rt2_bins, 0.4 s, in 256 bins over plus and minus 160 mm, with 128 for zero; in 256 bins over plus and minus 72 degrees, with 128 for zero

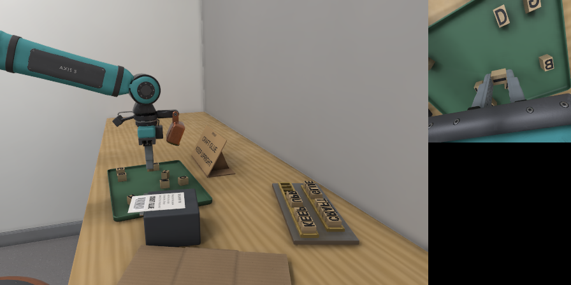R 592 -54 884, 1 0 -100, 29 96 0, 25. Base. Camera 376 -931 1191, 43 86 -27, 89 -45 -2

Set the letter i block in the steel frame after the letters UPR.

0 181 73 138 128 128 160 255 128 128 128
